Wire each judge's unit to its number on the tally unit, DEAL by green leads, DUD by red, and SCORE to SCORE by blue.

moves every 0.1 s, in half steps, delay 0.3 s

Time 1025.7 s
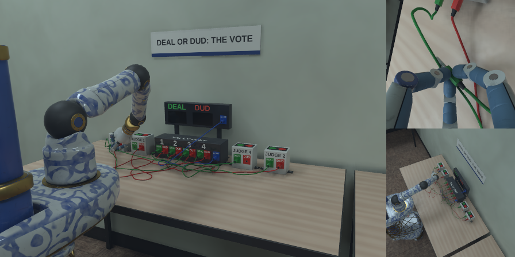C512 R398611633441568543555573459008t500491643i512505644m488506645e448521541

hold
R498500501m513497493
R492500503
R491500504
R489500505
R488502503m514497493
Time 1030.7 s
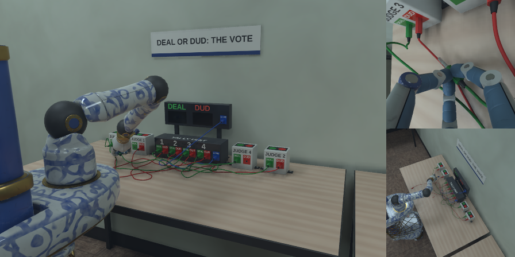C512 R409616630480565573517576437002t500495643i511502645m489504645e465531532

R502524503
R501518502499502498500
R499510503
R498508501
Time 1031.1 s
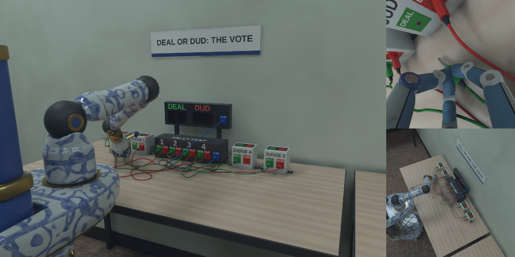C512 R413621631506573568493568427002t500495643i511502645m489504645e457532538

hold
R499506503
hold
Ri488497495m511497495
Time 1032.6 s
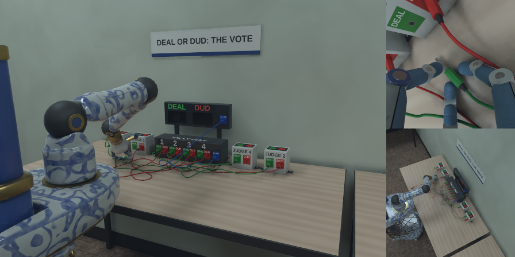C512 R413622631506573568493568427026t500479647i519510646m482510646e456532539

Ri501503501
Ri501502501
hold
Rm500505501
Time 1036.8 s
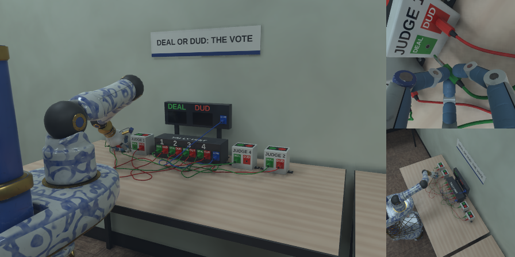C512 R413615637530573562468568435008t500490643i513504644m488505644e443530546

R510498518493504486500
R509500520491504484500
R507500517494502485500m509497496
R506498515495500489500
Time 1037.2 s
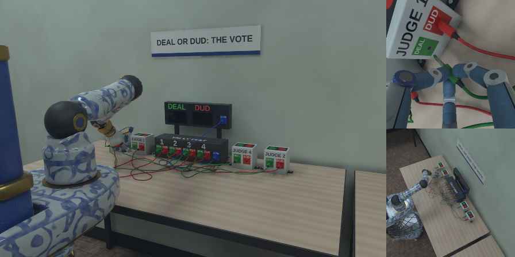C512 R414615639534573559471568433008t500490643i513504644m488505644e439531547

R506498515
R506498513
R504498509
hold
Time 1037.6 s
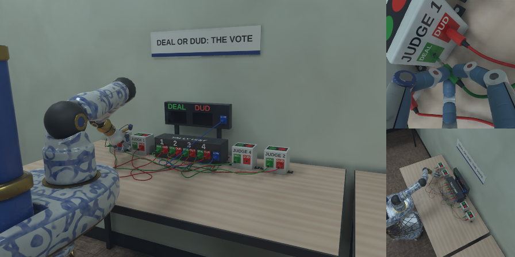C512 R415615643540572556475568431008t500490643i513504644m488505644e434533549

R501500502t500502499
hold
hold
R503500501509500513500t500504498i487496493m512496494
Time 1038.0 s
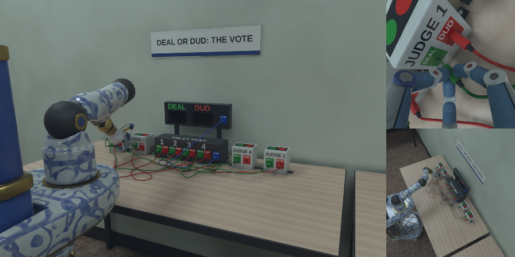C512 R416615644540572556475568431008t500490643i513504644m488504644e434533549

R506500501515500529500t500507496i483494490m516493490
R508498502517500535500t500507496i482493490
R508500502515500529500m516493490
R503500505503500505500m516495491
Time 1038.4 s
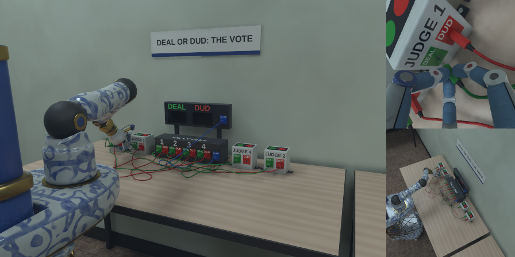C512 R416615644533573560468569435007t500492642i512504644m488504644e439533548

R500498507490500482500
R498498508484500470500
R500498510487500470500i484495490
R503500508497500492500
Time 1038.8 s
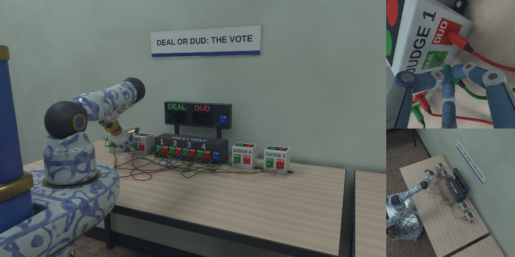C512 R417615645529573562465568436003t500494641i511503644m489503643e441532547

R505500504509500516500
R507498503509500516500
hold
R501500502501500502500
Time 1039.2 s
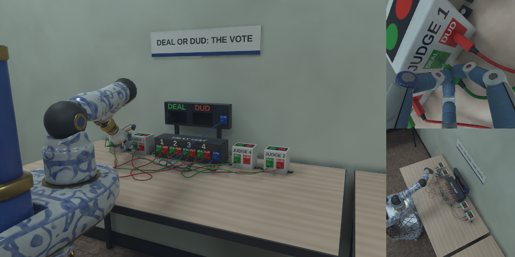C512 R417615646533573560469569434003t500495640i511503644m489503643e438533548

Rm516496491
hold
Ri483496491
Rt500502499i487496494m512497494
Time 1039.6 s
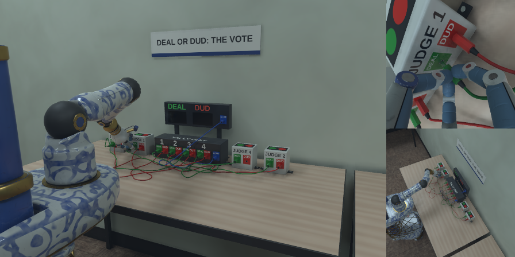C512 R417615646531573561467569436003t500495640i511503643m489503643e440533547

R500500500t500501500i496499498m504499498
Rt500499500i501500500m499500500
R499500498t500498500i501501500m499501500
R498500497502500499500t500498500i502501500m498501500
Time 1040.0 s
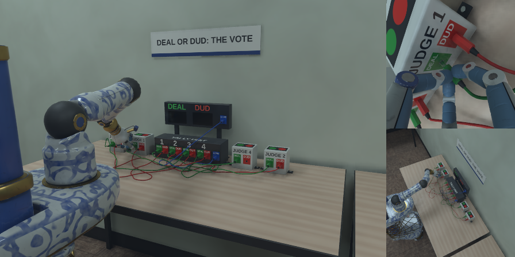C512 R417615646531573561467569436003t500495640i512503644m489503644e440532547

R496504491512500492500t500497500m498502500
R494508485524500486500t500498500i501502500
R489510481532500483500m499501500
R488508479535500483500
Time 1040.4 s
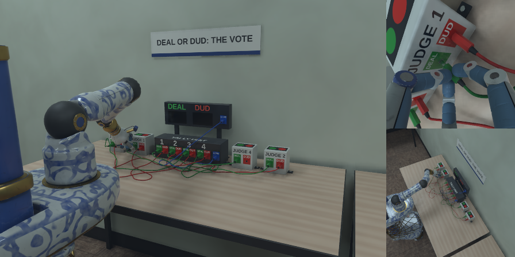C512 R417615645533570564468572438008t500493641i514504644m487504644e439532547

R488508479533498485500e495530506
R491510480532498483500t500491506i501504503m498504503
R493508483534500482500t500494504i496501500m503501500
R492508488532500483500t500492505i501503502m498504503
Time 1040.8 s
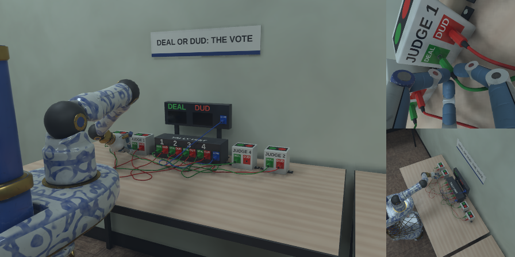C512 R415616641539548578478588457010t500491641i514505644m486505644e438536548

R495506493520500491500t500497502i501502501m499502501
Ri503503502
Ri503503501
Rt500503500i499501501m502499500
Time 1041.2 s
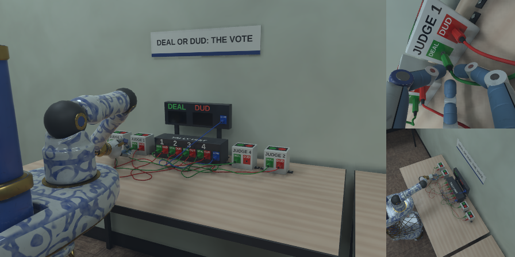C512 R414617639543527586488596476017t500483646i514507646m485508646e434543550

Rt500505500i496499500m504498500
Rt500505500
Rt500505500i495498500m504498500
Rt500504500i496498500m504498500
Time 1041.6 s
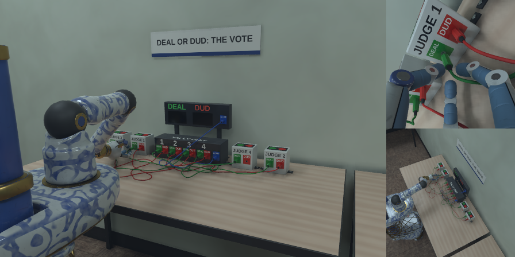C512 R414617639543526586488597477016t500485647i514508647m486508646e434544550

Rt500505498i494497497m505497497
Rt500514492i482490488m517490489
Rt500503499i496498498m502498499
Rt500507497i490495495m506496497
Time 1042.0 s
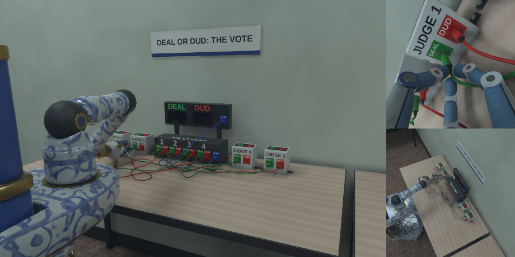C512 R414617639543526586488597477005t500490647i510505647m491506646e434544550

Rt500513493i482490489m514492491
R500498500t500517490i478488485m518489487
R506498508t500515491i481489487m516491489
R512496518t500513493i483491489m513493491
R515496521t500509495i485493491m511495493
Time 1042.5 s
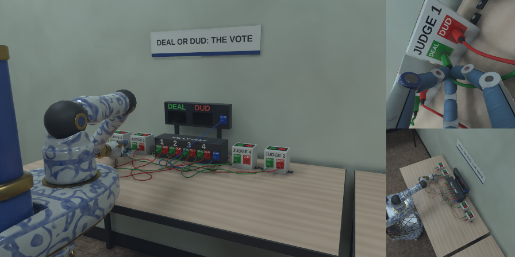C512 R414617639543526586488597477000t500492646i508504646m494503644e434544550

R517496525t500504498i492497496m505498498
R519496528t500502499i494497497m503499499
R516500528
R512498518
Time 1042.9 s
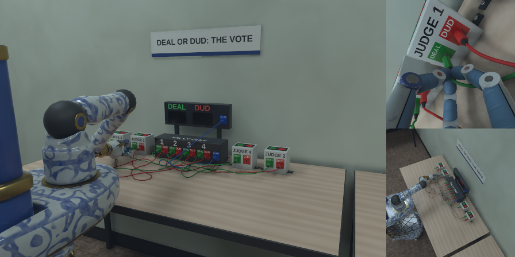C512 R415616641543526586488596477000t500494645i508504645m494503644e434544550

hold
hold
R505500507
R500500500
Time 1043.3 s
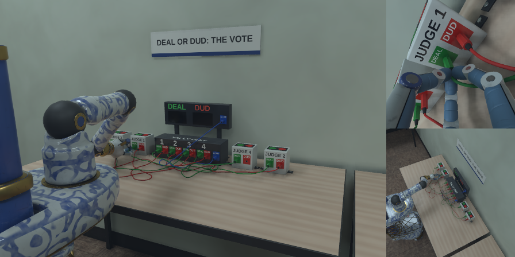C512 R416616643543527586488596476000t500494644i509506645m494504643e434544550

R498502497t500498500i497498498m499500501
R498500497t500491501i504502500m492504502
R498500497t500486502i508505501m488506503
R496496491t500487502i509505501m489506503
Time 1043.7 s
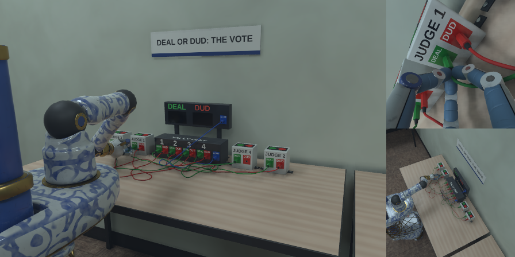C512 R416616642543526586488596477000t500494645i509505646m494504643e435544550

R490478478t500493501i509505501
R483456465497496499500i507504501
R481448458483480507500
R482452452467462513500i500501500
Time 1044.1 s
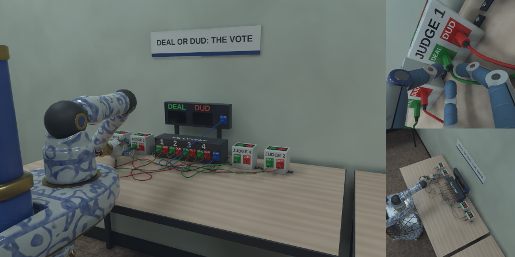C512 R415616641543526586488597477022t500480647i516509646m484509646e435543550

R482464449455448512500i498499500
R481478448448440509500
R480490446445438504500i498499500
R479496449444442500500e466384453
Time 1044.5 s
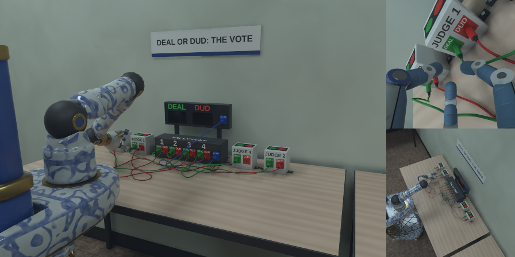C512 R409605630519546587491589455028t500479647i520512647m482510647e447521541

R485498464454456497500e424400477
R488494479466472497500e405426492
R491500484472480495500e370438502
R491498487477484494500e334450505
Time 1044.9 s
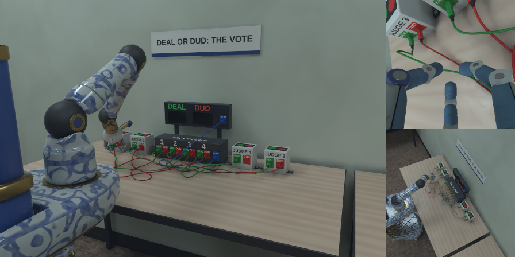C512 R404605619488575565515566427026t500479647i518511647m482511647e444499532

R490488490479484495500e336470501
R489490484470482492500e353494501
R482496474452480482500e354526510
R480500463444472471500e379542515
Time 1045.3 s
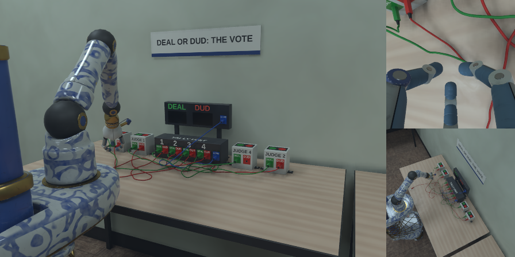C512 R402605616483586549528552419026t500479647i518511647m482511647e415489532

R483500458458452471500
R487504456479430483500
R483506454495418496500
R481504455505416507500
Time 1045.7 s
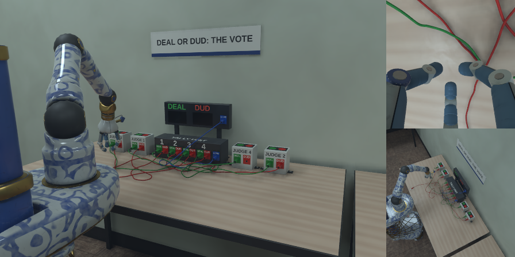C512 R398604608490598515554518418026t500479647i518511647m482511647e392494534

R481502455506418513500
R482502456505418518500
R481504458502418521500
R481504458499418523500
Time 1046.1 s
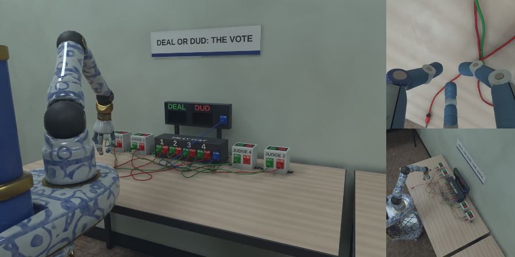C512 R393605598481598507591520465026t500479647i518511647m482511647e400490532

R478504457495420525500
R478502457493420525500
R477504455489420522500
R477504455486422519500
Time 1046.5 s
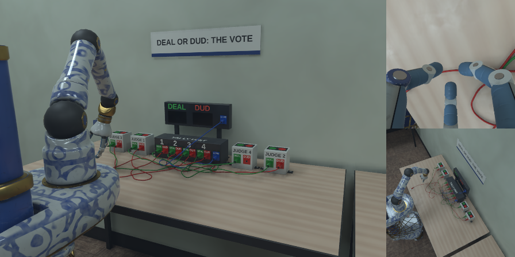C512 R388606588465593491591536523026t500479647i518511647m482511647e411491534

R474504452485422517500
R472506452481424515500
R470516450481426511500
R474526452481436508500
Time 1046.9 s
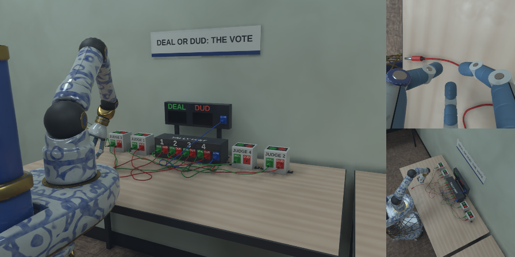C512 R383606577466586462557551564026t500479647i518511647m482511647e413499540

R481534458488460503500
R487536467494482502500
R495522482498494501500
hold
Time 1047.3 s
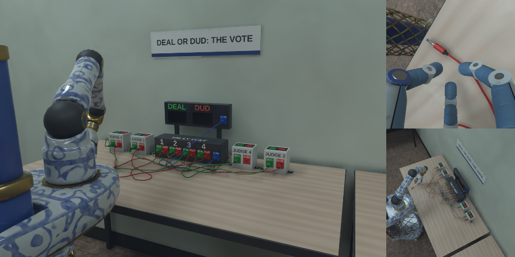C512 R378611566483578440521562575026t500479647i518511647m482511647e406508545

R500500500500500500500
hold
R499504491
R493518466
R489530445
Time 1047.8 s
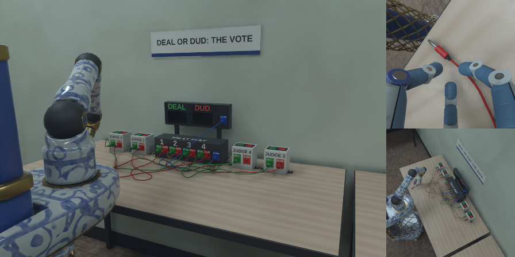C512 R378614564485578439518563575026t500479647i518511647m482511647e406510545

R488534440
R492532450
R496526469
R497518485
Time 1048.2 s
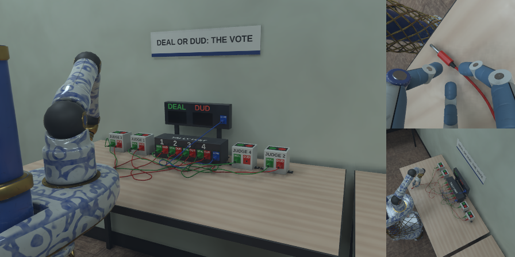C512 R376619556485578439518563575026t500479647i518511647m482511647e405508544

R497514492
Rt500501500m499503501
R499510496t500504498i498502500m503502500
R501510497t500507497i494500498m507500498
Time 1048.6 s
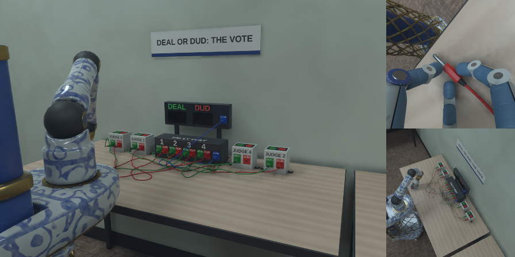C512 R375623550485578439518563576022t500479647i516507645m484506645e404508545

R501510497t500509496i491498497m510498497
Ri491499497m509499497
hold
Ri493500498
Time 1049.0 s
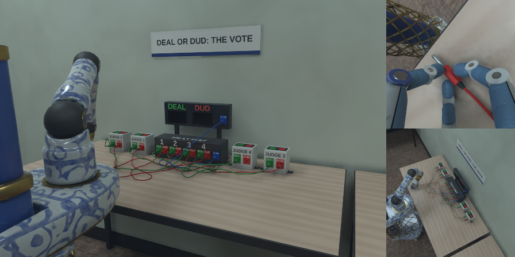C512 R375624550485578439518563575014t500483645i514504643m487503643e404509545

hold
R500504500
R499496498
R499482498
R500464500t500503499i492499497
R501458502i491498496m508498496
R500474500t500500501
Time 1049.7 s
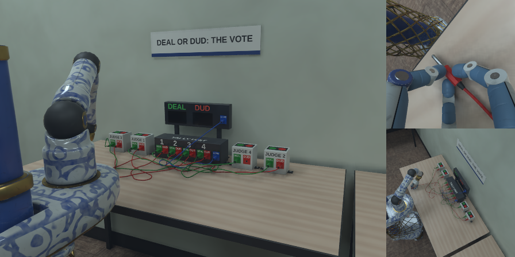C512 R375623549485578439518563575011t500487643i513504644m488504644e404507544

R500492500m509498496
hold
hold
R517476500500496500500t500500499i490498495m510498495
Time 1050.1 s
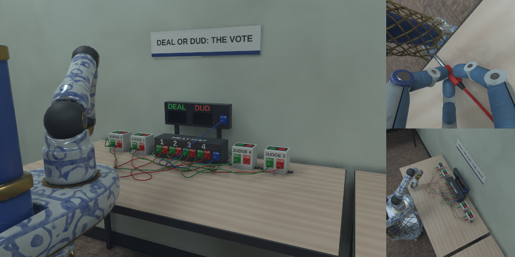C512 R375617549485578439519563575010t500488644i513504644m487504644e405503542

R536456500502490499500t500501499
R560452495506478498500i489498495
R579462495508466497500
R589474495509456499500m511498495
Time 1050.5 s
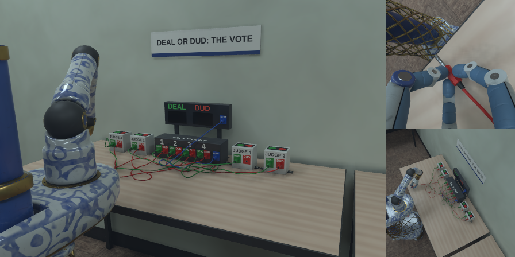C512 R377613550486578439517563576010t500488644i513504644m488504644e406500540

R590482494510450500500
R592488493512448499500
R592492493512448499500t500500501m511499495
R594494492511448502500
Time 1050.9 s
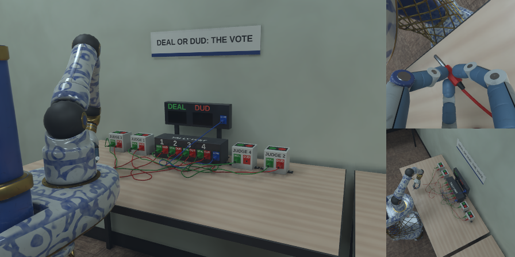C512 R395606549502582443496557582010t500488643i512504644m488504644e410491534

R594494492511448505500
R594494489511448505500
R594494489509450503500i488499494
R601496489507456503500
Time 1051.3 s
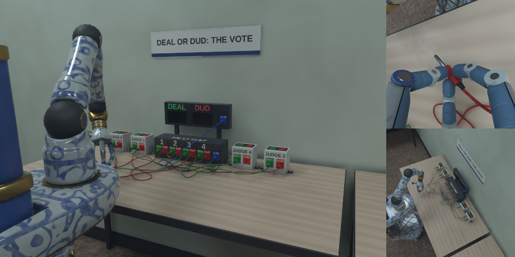C512 R415605547520587455464549579010t500488644i513504644m488504644e414484527

R609498489504466502500
R610498487501474502500m512499494
R612498486500478500500
R612500484502478499500t500499500
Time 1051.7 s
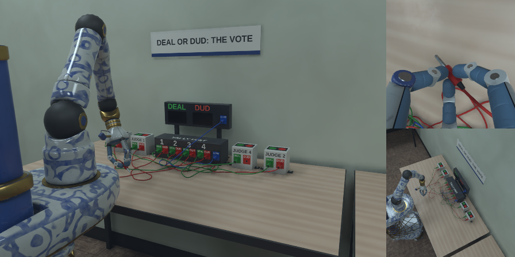C512 R437604546530590469437543565010t500488644i512505644m488504644e421479520

R612500484501480497500
R614500485499480498500
R614502485499480498500
R615502484502480499500
